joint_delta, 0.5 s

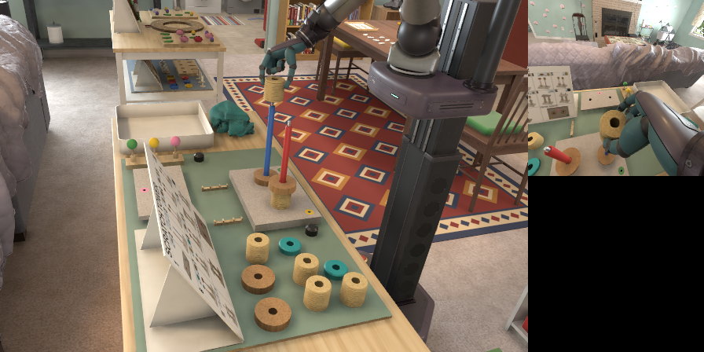R joints -42 47 -77 137 -61 -58 108, 452 -67 363, 25 40 -88, 85 -53 0, 35, tips 15 13 124, 15 80 125, 6 45 63, -10 42 56, -22 42 51. Torso joints 859. Base. Camera 881 1063 773, -30 -81 -51, -95 31 8

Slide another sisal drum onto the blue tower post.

R551565581503597464445485t501514498i501487498m500500501r500500500l500500500
